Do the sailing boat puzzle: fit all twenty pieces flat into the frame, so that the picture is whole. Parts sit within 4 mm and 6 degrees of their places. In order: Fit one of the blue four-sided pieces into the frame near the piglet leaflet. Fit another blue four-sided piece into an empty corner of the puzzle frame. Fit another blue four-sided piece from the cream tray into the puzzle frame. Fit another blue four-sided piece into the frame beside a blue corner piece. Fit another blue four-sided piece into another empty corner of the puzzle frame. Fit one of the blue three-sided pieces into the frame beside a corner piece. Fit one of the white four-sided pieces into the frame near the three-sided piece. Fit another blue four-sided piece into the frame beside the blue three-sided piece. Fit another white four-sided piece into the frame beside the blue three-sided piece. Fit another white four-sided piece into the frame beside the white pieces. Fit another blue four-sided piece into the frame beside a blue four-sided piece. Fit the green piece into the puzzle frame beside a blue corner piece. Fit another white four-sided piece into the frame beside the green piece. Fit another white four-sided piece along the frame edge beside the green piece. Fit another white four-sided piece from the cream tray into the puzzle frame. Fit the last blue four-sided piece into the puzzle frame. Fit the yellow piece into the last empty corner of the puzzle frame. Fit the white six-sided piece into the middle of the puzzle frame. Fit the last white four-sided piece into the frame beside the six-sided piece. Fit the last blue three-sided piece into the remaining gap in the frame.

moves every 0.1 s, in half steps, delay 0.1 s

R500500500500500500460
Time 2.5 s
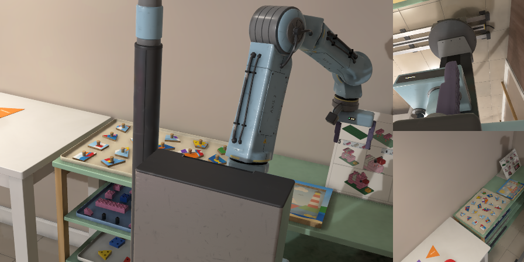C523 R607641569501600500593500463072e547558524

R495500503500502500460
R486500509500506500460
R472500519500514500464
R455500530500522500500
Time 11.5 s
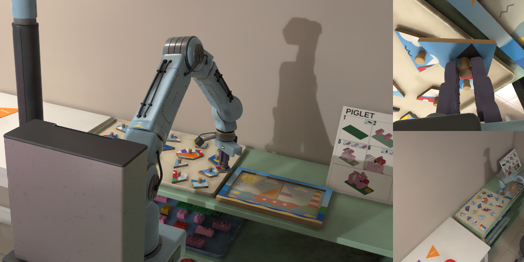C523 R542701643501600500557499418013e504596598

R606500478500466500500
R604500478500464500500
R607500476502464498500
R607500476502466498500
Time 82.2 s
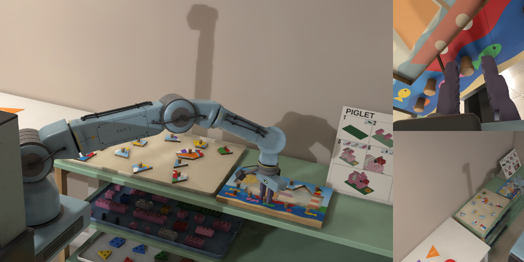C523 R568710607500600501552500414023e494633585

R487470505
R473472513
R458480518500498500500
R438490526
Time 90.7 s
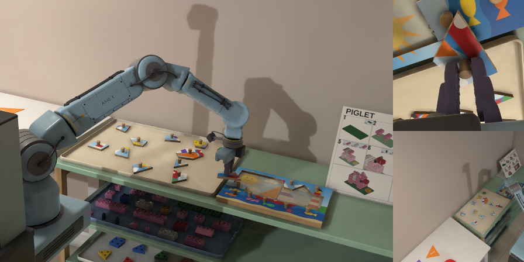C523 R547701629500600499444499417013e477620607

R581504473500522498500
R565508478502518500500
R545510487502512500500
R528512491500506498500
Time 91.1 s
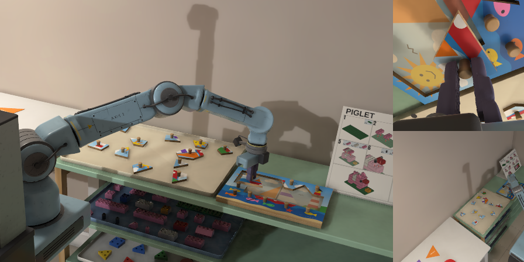C523 R564703623499600500431499427013e488636599

R511508498
R502502500
R500498500500500500500
hold
R500502500
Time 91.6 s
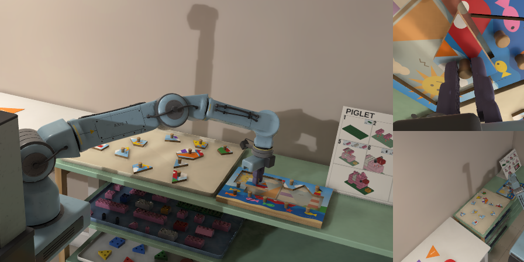C523 R565704623500600500431500428013e489638598

R500510502502500500500
R502520502
R502524500
R500522498
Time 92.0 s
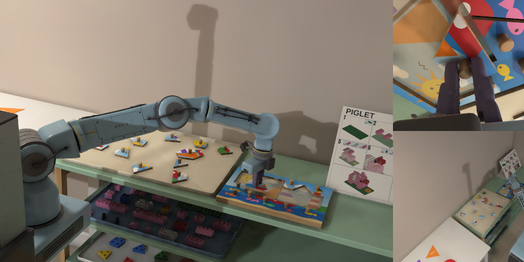C523 R565707623500600500431500428013e489641598

R500516498
R500512500
R494510499
R490510498
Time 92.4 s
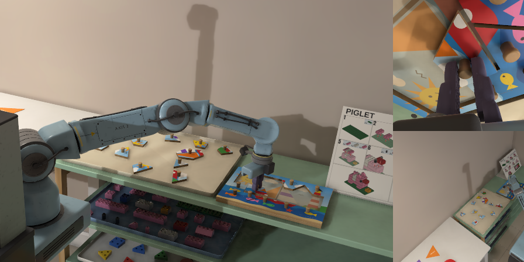C523 R565711622500600500431500428013e489641598

R494506499
R498504500500500500510
R498502500500500500509
hold
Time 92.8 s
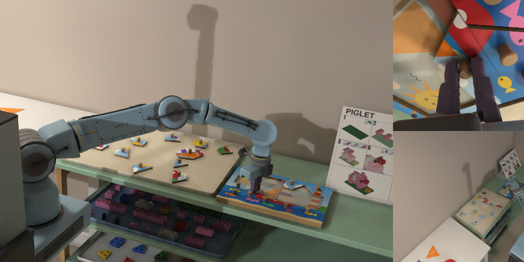C523 R564711622500600501431501428013e488640599

hold
hold
hold
hold
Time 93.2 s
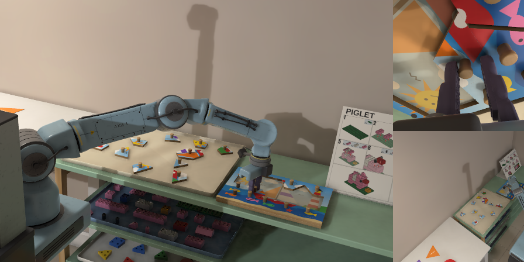C523 R564712622500600501431501428022e488640599

R502498500
R504494503
R502488502
R500482502
R493472505500494500500
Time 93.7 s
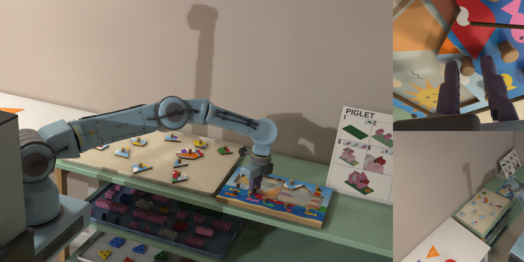C523 R564710623500600501431501428022e488639599

R484470511500486500500
R469474524500474500500
R456484536500462500500
R439494549500448500500
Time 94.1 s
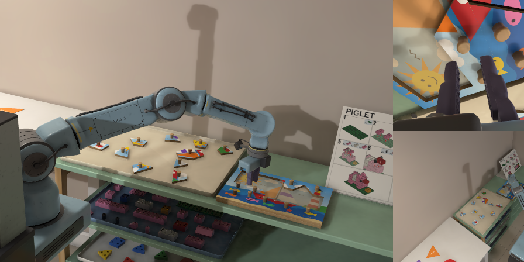C523 R558704628500600501445501416022e483630603

R427498557500436500500
R420498564500432500500
R418498563500432500500
R420500564500432500500
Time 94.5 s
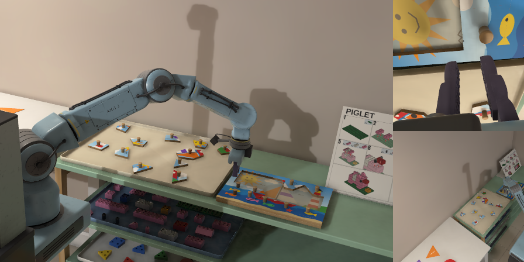C523 R544704639500600501486501401022e474619611

R418500565500428500500
R420500564500430500500
R420498564500430500500
R418500563500430500500
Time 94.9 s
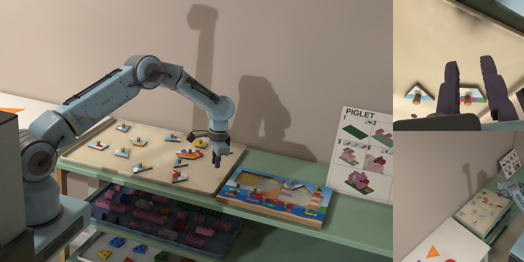C523 R524704655500600500546500411022e465612616

R418500563500430500500
R420498564500430500500
R422500562500432500500
R420500564500430500500
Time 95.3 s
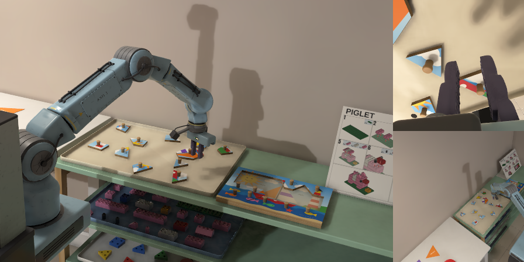C523 R508704668500600500581500442022e457609620

R420500564500430500500
R420500564502430500500
R420500564502430500500
R422498562500432500500
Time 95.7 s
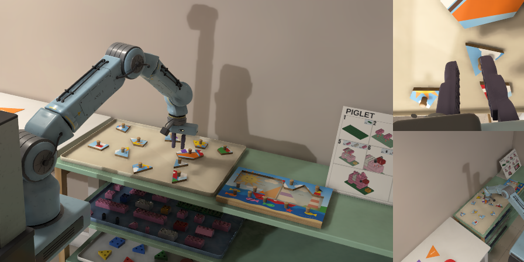C523 R490704682500600500600500492022e451609625

R420500566500430500500
R422502564500432500500
R422500564500432500500
R427498559502436502500
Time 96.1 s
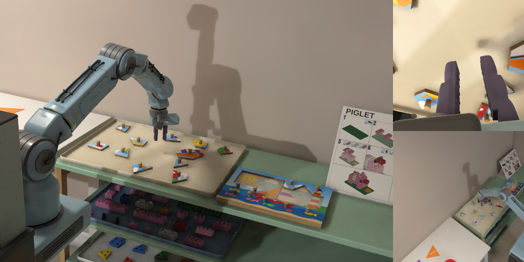C523 R473704697500600500590500544022e444614632

R437502551502446502500
R451506539500456500500
R462510529500468500500
R480512516502482500500
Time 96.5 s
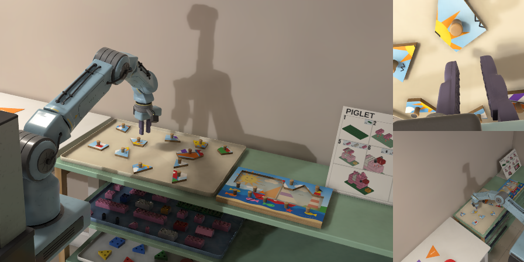C523 R460704707500600499566500575022e439619636

R493514507
R498510502500498500500
hold
hold
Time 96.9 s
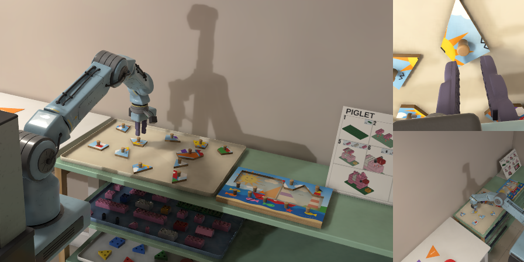C523 R458707708500600500561500579022e439621637

hold
R497508504
R493518505
R493528503
R496528501
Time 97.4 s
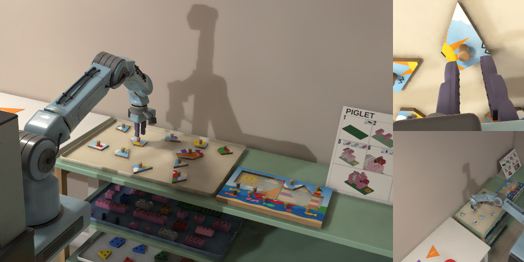C523 R457709709500600500562500579022e439623638

R498522502
R500512500500500500488
R500506498
hold
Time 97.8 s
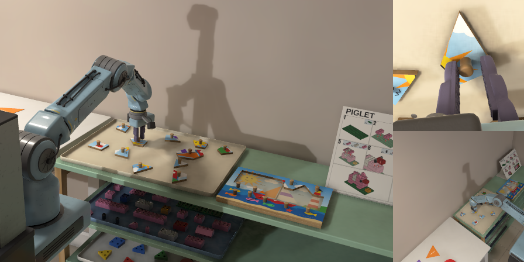C523 R457713709500600500562500579016e439625639

R500502500
R500500500
R500490500500500500497
R500476500500500500497
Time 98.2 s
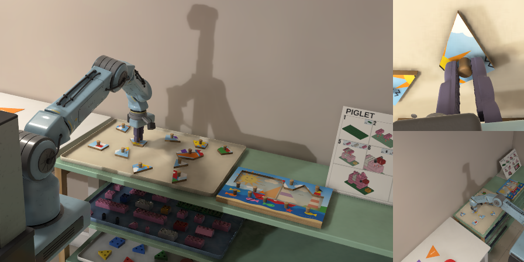C523 R456712709500600500562500579013e439624639

R502460498500502500506
R505452497500506500500
R516456489500514500500
R528468481500524500500
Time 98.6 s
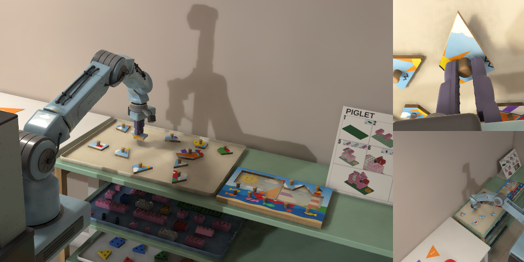C523 R458703708500600500566500575013e439618636

R543484470500540500500
R555494462500552500500
R566500454500562500500
R573500451500568500500
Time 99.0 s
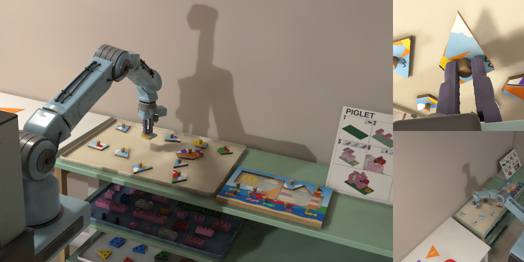C523 R470701700500600501589500546013e443613632

R576500448498570500500
R576500448498570500500
R575500450500570500500
R575500450500570500500
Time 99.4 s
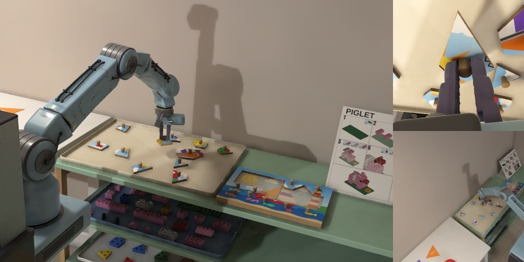C523 R486701689500600500600500494013e449611627

R578500446500570500500
R576500448500568500500
R575500450498570500500
R575502450498570500500
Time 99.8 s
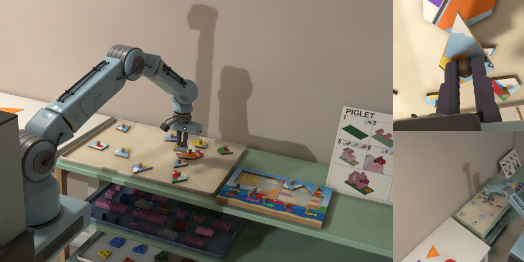C523 R503701677500600501582500443013e455611623

R576502448500570500500
R576500448500570500500
R578500448500570500500
R576500448500568500500
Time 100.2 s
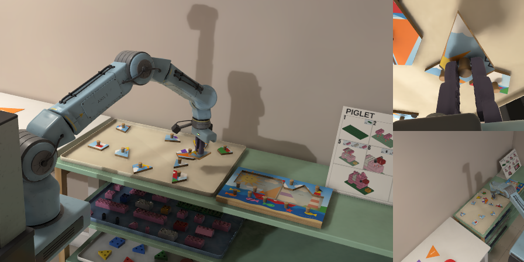C523 R520701665500600501541501409013e462614620

R576500448500570500500
R575500450500570500500
R578502448500570500500
R578500448500568500500
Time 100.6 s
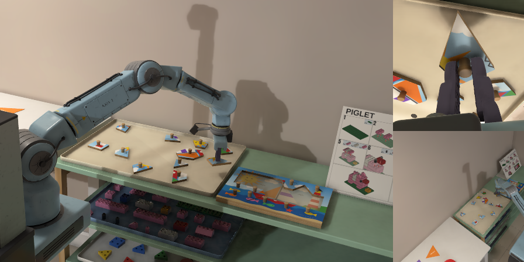C523 R537701653501600501488501401013e470621616

R576500448500568500500
R573502449500566500500
R562504457500556500500
R547508467500544500500
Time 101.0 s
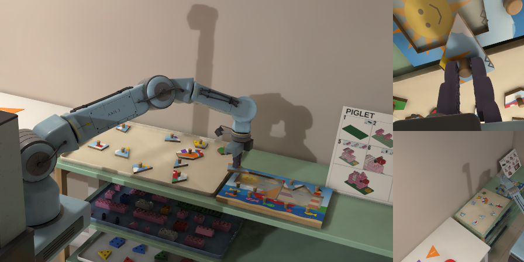C523 R552702643501600501443501418013e479632610

R533512476500530498500
R519512485500518498500
R507508493
hold
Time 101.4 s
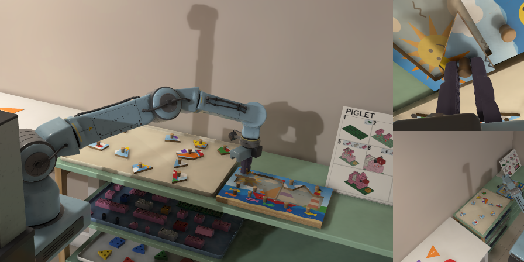C523 R557704639502600501431502428013e483637607

hold
hold
R502508502
R502518502
R500522500
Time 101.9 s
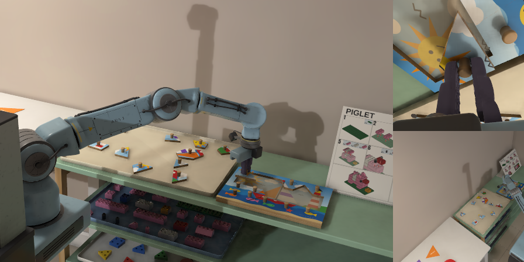C523 R557705639502600501431501428013e483639607

R500518500500500498500
R500516500
R500514500
R496510497
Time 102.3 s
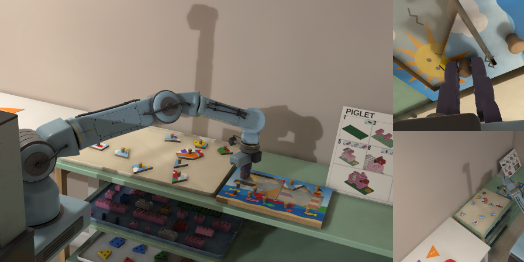C523 R557710639502600501431502428013e483640607

R491508496
R492506498
R498504500500500500510
hold
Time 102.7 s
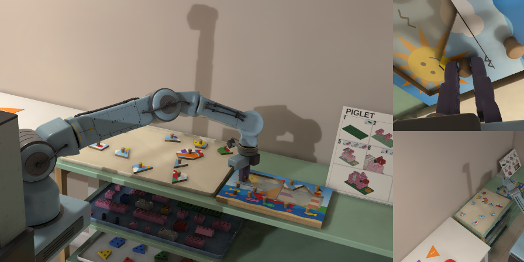C523 R556711639503600501431502428013e482638608

hold
hold
hold
R502498500
R504494503
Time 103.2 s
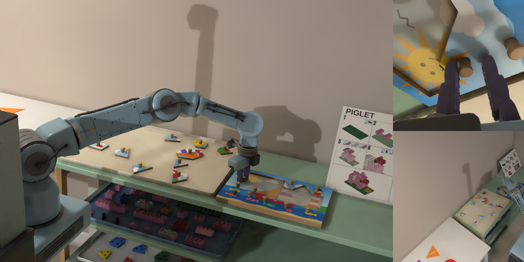C523 R556711639502600501431502428023e482638608

R504486503
R500480502
R493474505500494500500
R484470511500486502500
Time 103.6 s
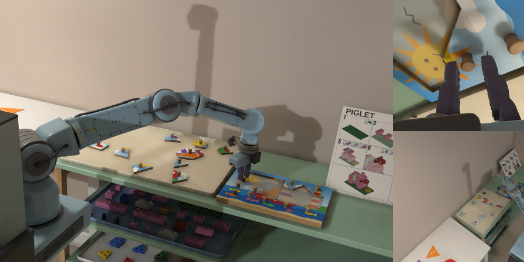C523 R556708639502600501431502427023e482636608

R467476522501474504500
R451486531503462505500
R433494542503450505500
R419498547503438507500e457454530
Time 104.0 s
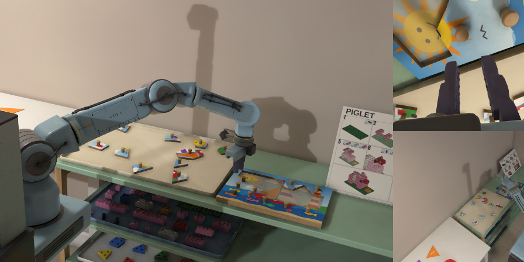C523 R548703645499600502450502413023e476627612

R413500546502434509500
R410500543502432509500
R413498538500432508500
R413498536498432508500
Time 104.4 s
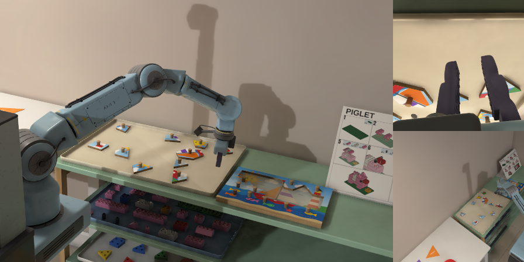C523 R529703655492600502499502400023e468618617

R416500532498432508500
R419498529498432508500
R421500527496430507500
R428500522495432507500
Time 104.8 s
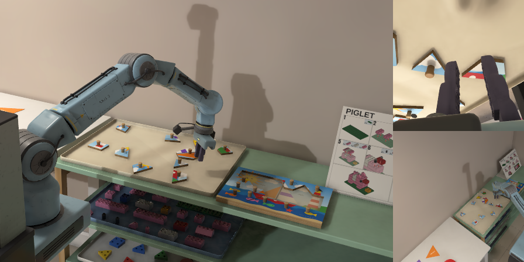C523 R510703662488599495549501413023e460613620

R431500521495432507500
R435498522495432505500
R441498521493432505500
R444500524491432502500
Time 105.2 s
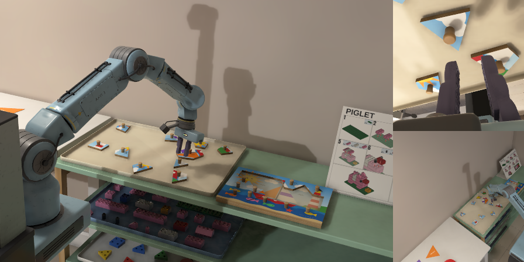C523 R495703667489598483587501450023e453610624

R452502525491432502500
R454500527491432502500
R461500531492432500500
R462500535494432499500
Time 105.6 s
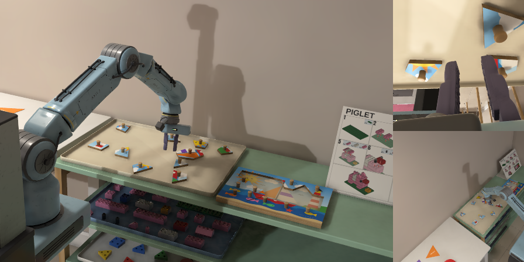C523 R484703674501596473600501507023e446611629

R465500540494432499500
R468498547493432496500
R469500555493432495500
R469500561495430495500
